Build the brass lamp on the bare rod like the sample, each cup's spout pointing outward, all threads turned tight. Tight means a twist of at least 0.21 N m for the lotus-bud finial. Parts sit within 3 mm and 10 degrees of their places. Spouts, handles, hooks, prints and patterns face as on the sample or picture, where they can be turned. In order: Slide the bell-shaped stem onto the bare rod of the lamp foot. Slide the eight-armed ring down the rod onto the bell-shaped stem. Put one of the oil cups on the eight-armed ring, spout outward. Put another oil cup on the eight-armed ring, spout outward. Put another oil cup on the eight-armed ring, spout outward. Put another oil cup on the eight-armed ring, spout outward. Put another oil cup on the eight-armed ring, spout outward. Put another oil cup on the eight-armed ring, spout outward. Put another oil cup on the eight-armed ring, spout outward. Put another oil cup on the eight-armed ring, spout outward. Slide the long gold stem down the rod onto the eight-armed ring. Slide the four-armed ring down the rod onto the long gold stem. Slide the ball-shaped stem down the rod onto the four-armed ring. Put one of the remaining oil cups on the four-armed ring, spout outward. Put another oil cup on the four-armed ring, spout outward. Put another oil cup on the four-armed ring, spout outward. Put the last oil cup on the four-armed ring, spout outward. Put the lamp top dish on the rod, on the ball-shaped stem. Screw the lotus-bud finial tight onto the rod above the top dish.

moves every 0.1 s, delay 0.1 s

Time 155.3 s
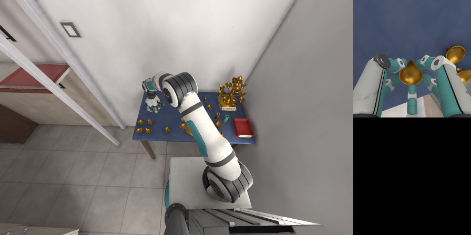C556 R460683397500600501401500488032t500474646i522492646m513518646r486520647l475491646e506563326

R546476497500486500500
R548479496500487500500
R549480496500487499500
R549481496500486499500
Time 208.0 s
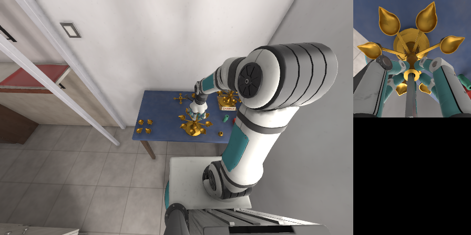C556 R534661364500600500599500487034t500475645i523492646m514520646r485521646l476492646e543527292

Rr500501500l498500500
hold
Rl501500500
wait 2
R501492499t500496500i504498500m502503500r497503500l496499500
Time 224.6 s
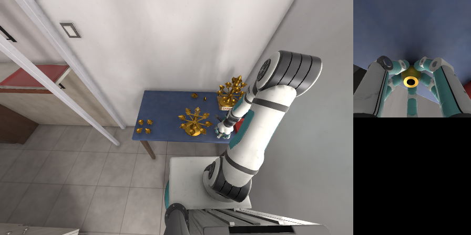C556 R585700349500600500593500462030t500478647i519493646m512518647r485520646l477493647e569542314

R500475499
R500466499
R499458500
R497452501500499501500
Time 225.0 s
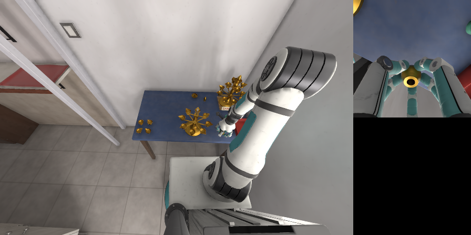C556 R584688349500600500593500462030t500478647i519493646m512518647r485520646l477493647e564534303

R494449501
R491448502
R487450503499499500500
R482452505
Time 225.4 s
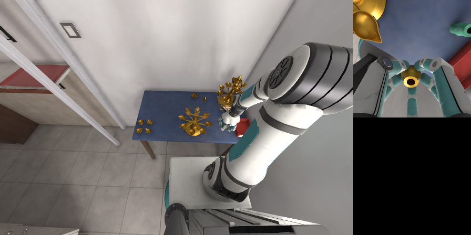C556 R581666350500600500593500463030t500478647i519493646m512518647r485520646l477493647e555526285

R477455507500499501500t500516491i481508488r512482489l521507488
R472458508
R467462509500499501500
R463467511
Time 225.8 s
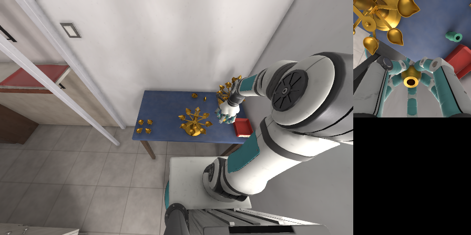C556 R570646353500600500594500465030t500478646i519494646m512519647r485521646l477493647e548523273

R459472513500499501500
R457476513
R456478513500499501500
R457480513
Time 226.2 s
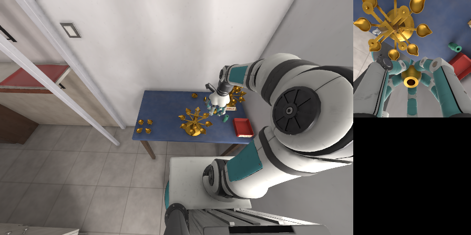C556 R552635359499600500594501466030t500478646i519494646m512519647r485521646l477493647e546523270

R462485511500499501500
R468491509
R479499506t500516491i482507489m488480487l521507488
R490506503
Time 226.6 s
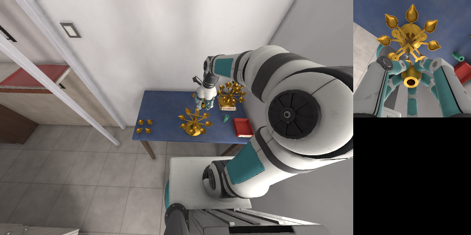C556 R535629363499600500594501467030t500478646i519494646m512519647r485521646l477493647e545523272

R497505501
hold
hold
hold
hold
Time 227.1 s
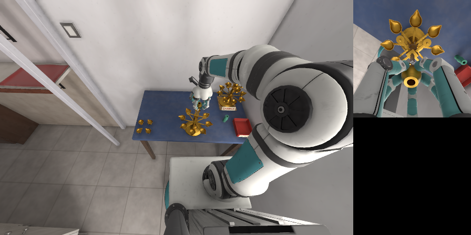C556 R534631364498600500594501467030t500478646i519494646m512519647r485521646l477493646e545523274

R502506499
R502513500499499501500
R502516500
R501517500
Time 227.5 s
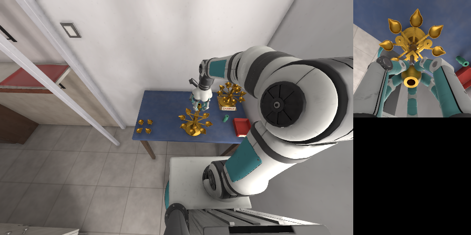C556 R534636364498600499595502468030t500478646i519494646m512519647r485521646l477493646e545524277

R501518498
R501519498t499517491r511482489l520508488
R501521499
R501521499
